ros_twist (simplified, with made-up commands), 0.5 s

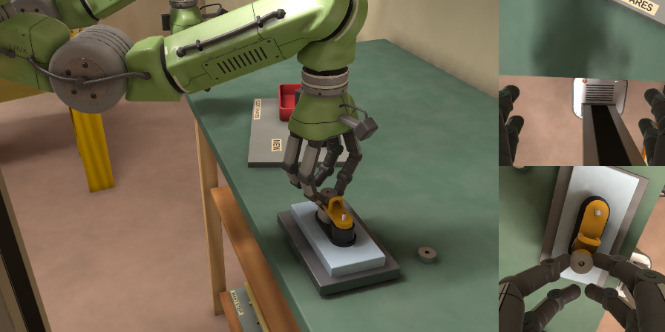R 443 -344 84, 0 0 -100, -95 -30 0, 19, tips 18 -17 147, 18 18 147, -18 10 144, -18 -9 144. L 356 154 96, 0 0 -100, 0 -100 0, 126, tips 18 74 147, 18 -74 147, -18 -74 147, -18 74 147. Base. Camera 168 -927 491, 24 83 -50, 95 -30 -3

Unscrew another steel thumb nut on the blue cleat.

right_twist: {linear: {x: -0.008, y: -0.004, z: 0.000}, angular: {x: 0.00, y: 0.00, z: 0.49}}
right_gripper: {position: 0.005}
right_thumb: {thumb_x: 0.000, thumb_y: -0.002, thumb_z: 0.000}
right_index: {index_x: 0.000, index_y: 0.003, index_z: 0.001}
right_middle: {middle_x: 0.000, middle_y: 0.000, middle_z: 0.000}
right_ring: {ring_x: 0.000, ring_y: 0.000, ring_z: 0.000}
left_twist: {linear: {x: 0.000, y: 0.001, z: 0.000}, angular: {x: 0.00, y: 0.00, z: 0.00}}
left_gripper: {position: 0.126}
left_thumb: {thumb_x: 0.000, thumb_y: 0.000, thumb_z: 0.000}
left_index: {index_x: 0.000, index_y: 0.000, index_z: 0.000}
left_middle: {middle_x: 0.000, middle_y: 0.000, middle_z: 0.000}
left_ring: {ring_x: 0.000, ring_y: 0.000, ring_z: 0.000}
cmd_vel: {linear: {x: 0.000, y: 0.000}, angular: {z: 0.000}}
